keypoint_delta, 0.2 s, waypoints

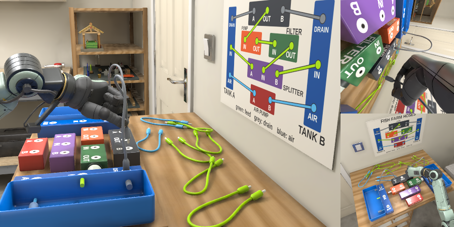R -97 242 843, 88 48 -4, 2 4 100, 0, tips 23 45 129, 25 62 131, 8 54 76, -13 51 67. Base. Camera 371, 0 25 97, 100 0 0

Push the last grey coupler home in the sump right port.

R498504514503496502502497502t504525483i506477483m500500500r500499500 B500500500
